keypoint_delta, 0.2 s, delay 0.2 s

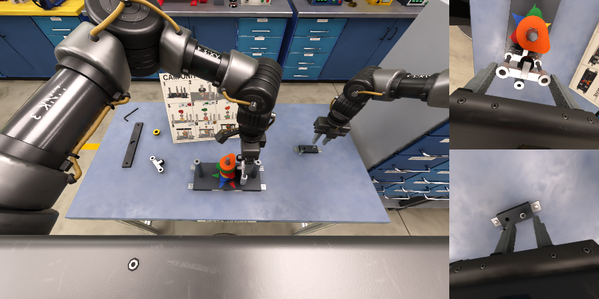R 405 602 428, 0 100 0, 99 0 -17, 31. L 72 502 294, 0 100 0, 1 0 100, 93. Base. Head 0 57. Camera 1523, 0 84 54, 100 0 0

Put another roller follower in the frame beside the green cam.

R500500500 L501505499499500488499500512 B500500500
